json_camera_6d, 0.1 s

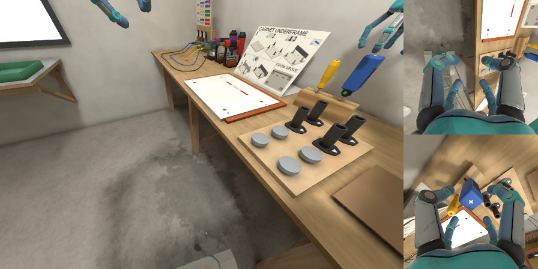R 539 -261 399, 0 74 68, -86 34 -37, 78, tips 0 -46 123, 46 0 124, 0 46 123, -46 0 123. L -133 -238 260, 40 56 73, 30 -83 47, 56, tips 0 34 123, 34 0 123, 0 -35 123, -35 0 123. Base. Head -15 42. Camera 324, 0 -74 -67
{"right": {"position": [0.539, -0.261, 0.399], "rotation": [0.507, 0.582, -0.636, -0.862, 0.344, -0.372], "gripper": 0.078, "thumb": [0.000, -0.046, 0.123], "index": [0.046, 0.000, 0.124], "middle": [0.000, 0.046, 0.123], "ring": [-0.046, 0.000, 0.123]}, "left": {"position": [-0.133, -0.238, 0.260], "rotation": [-0.867, -0.033, 0.498, 0.301, -0.831, 0.468], "gripper": 0.056, "thumb": [0.000, 0.034, 0.123], "index": [0.034, 0.000, 0.123], "middle": [0.000, -0.035, 0.123], "ring": [-0.035, 0.000, 0.123]}, "base": [0.000, 0.000, 0.000], "head": [-0.262, 0.733]}

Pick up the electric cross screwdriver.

{"right": {"position": [0.538, -0.249, 0.409], "rotation": [0.522, 0.578, -0.627, -0.853, 0.355, -0.383], "gripper": 0.078, "thumb": [0.000, -0.046, 0.123], "index": [0.046, 0.000, 0.124], "middle": [0.000, 0.045, 0.123], "ring": [-0.046, 0.000, 0.123]}, "left": {"position": [-0.134, -0.237, 0.261], "rotation": [-0.867, -0.033, 0.498, 0.301, -0.831, 0.469], "gripper": 0.056, "thumb": [0.000, 0.035, 0.123], "index": [0.035, 0.000, 0.123], "middle": [0.000, -0.035, 0.123], "ring": [-0.035, 0.000, 0.123]}, "base": [0.000, 0.000, 0.000], "head": [-0.259, 0.733]}
